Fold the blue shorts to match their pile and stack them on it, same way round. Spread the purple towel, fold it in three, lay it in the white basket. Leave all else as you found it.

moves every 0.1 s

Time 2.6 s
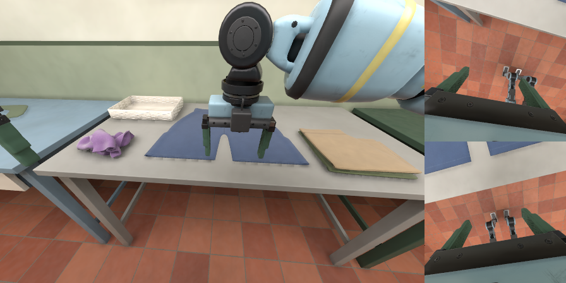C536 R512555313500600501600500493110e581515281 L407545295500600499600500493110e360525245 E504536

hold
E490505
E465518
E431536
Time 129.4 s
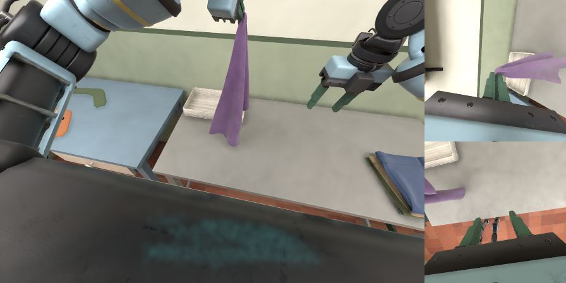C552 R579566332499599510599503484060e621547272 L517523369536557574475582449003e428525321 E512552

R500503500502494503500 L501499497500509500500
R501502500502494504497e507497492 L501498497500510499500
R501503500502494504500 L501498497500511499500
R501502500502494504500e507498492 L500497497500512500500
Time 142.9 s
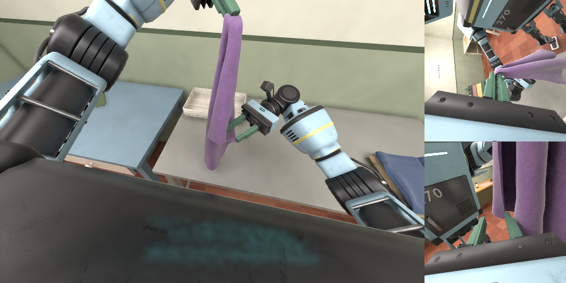C552 R513580319418518446445500583040e588589280 L510519336549553431469585543003e442529322 E512552

hold
hold
hold
hold
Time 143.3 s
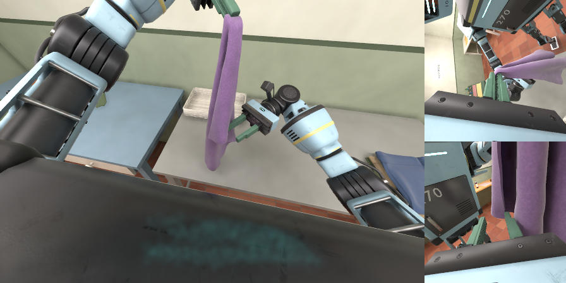C552 R513580319418517446445500583040e589588280 L510519336549553431469585543003e442529323 E512552

hold
hold
hold
hold
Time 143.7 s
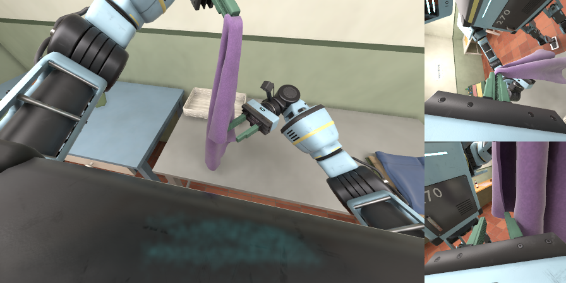C552 R513580319418517446445500583040e589588280 L510519336549553431469585543003e442529323 E512552

hold
hold
hold
hold
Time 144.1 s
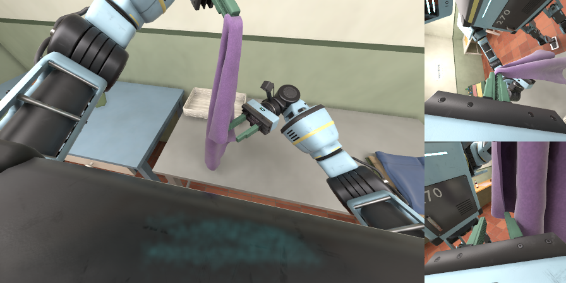C552 R513580319418517446445500583040e589588280 L510519336549553431469585543003e442529323 E512552

hold
hold
hold
hold
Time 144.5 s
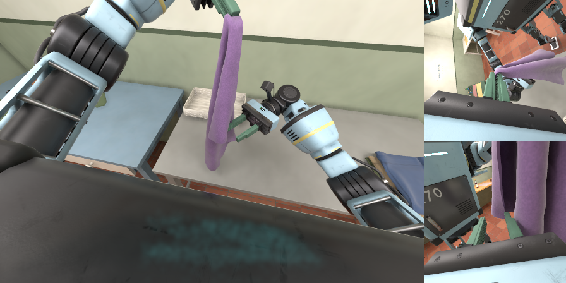C552 R513580319418517446445500583040e589588280 L510519336549553431469585543003e442529323 E512552

hold
hold
hold
hold
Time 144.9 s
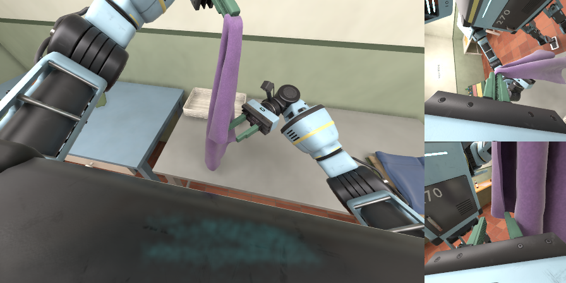C552 R513580319418517446445500583040e589588280 L510519336549553431469585543003e442529323 E512552

hold
hold
R504500501
R509499503
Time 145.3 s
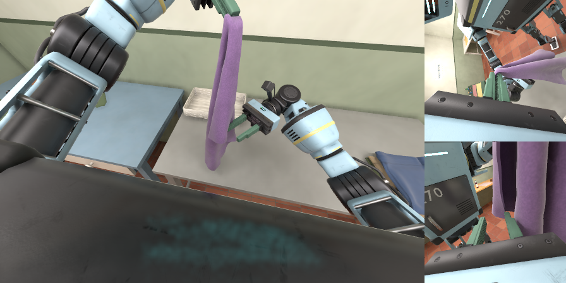C552 R515580320418517446445500584040e589588280 L510519336549553431469585543003e442529323 E512552

R511498504
R510498505
R508498507
R506498509
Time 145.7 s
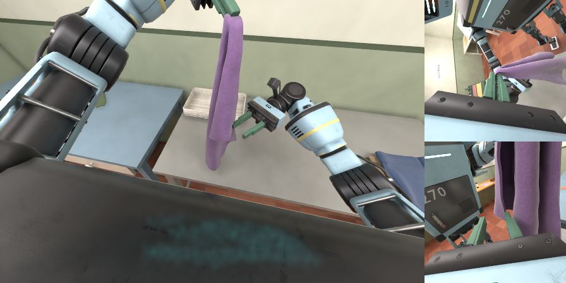C552 R519579322418517446445500584040e590587281 L510519336549553431469585543003e442529323 E512552

R503499510
R500499509
R496500505
R494501500
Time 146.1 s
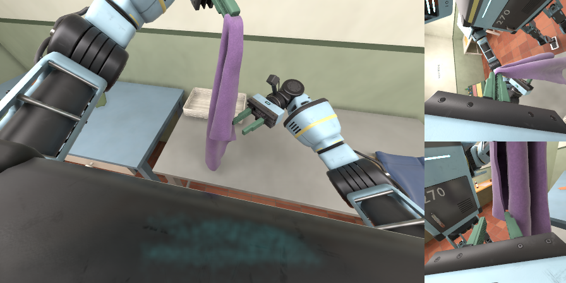C552 R518579325418517446445500583040e588584283 L510519336549553431469585543003e442529322 E512552

R492502495
R492502493
R495501495
hold
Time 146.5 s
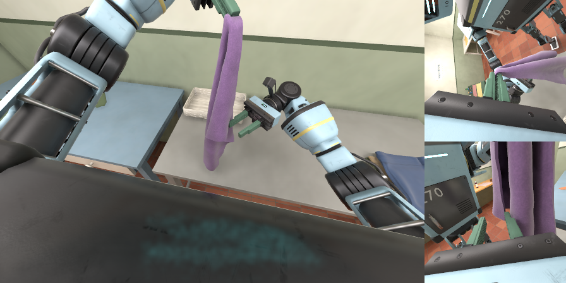C552 R515580323418518446445500583040e587586282 L510519336549553431469585543003e442529323 E512552

hold
hold
hold
hold
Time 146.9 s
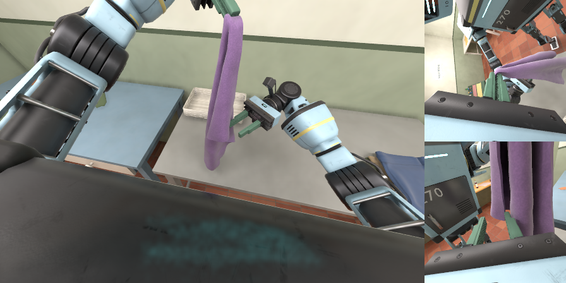C552 R515580323418517446445500583040e587586282 L510519336549553431469585543003e442529323 E512552

hold
hold
hold
hold
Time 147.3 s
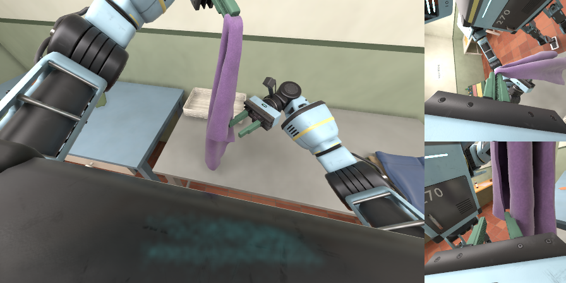C552 R515580323418517446445500584040e587586282 L510519336549553431469585543003e442529323 E512552

hold
hold
hold
hold
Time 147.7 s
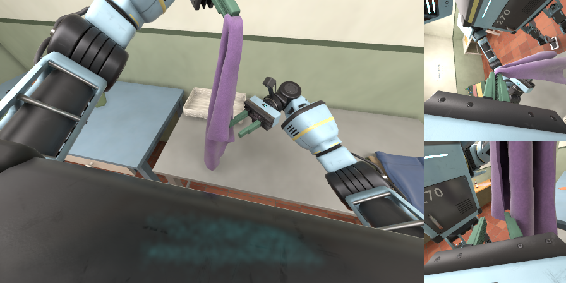C552 R515580323418517446445500583040e587586282 L510519336549553431469585543003e442529323 E512552

hold
hold
hold
hold
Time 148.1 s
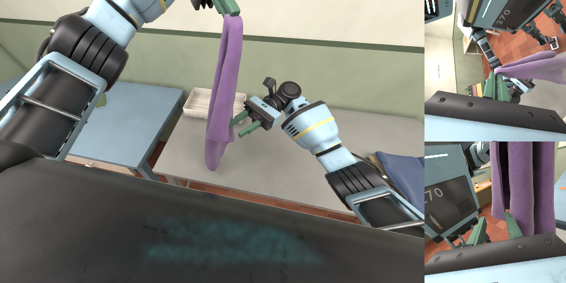C552 R515580323418517446445500583040e587586282 L510519336549553431469585543003e442529323 E512552

hold
hold
R501500500
R505499502
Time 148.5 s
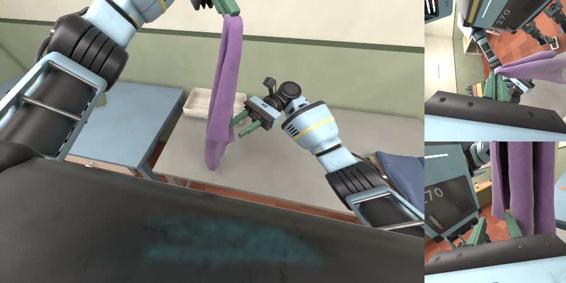C552 R516580323418517446445500583040e587586282 L510519336549553431469585543003e442529323 E512552

R510499504
R513499505
R513500505
R510500504
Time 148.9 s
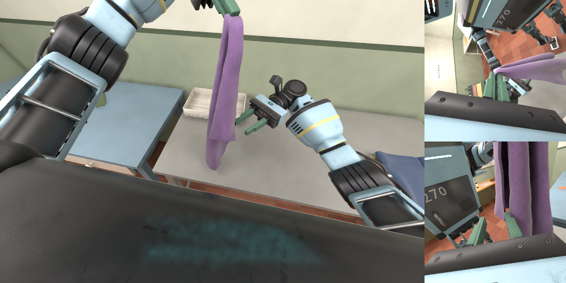C552 R521579325418517446445500584040e588585282 L510519336549553431469585543003e442529323 E512552

R507500502
R504501501499500501500
R503501500498500503500
R502502499497500504500
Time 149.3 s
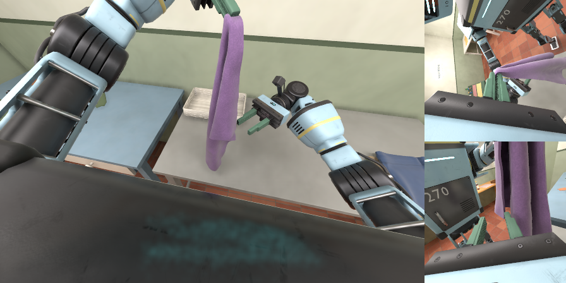C552 R523580326417514446445500584040e589585282 L510519336549553431469585543003e442529323 E512552

R502503499496500506500
R501504499495500508500
R501505500494501509500
R501506500493501511500
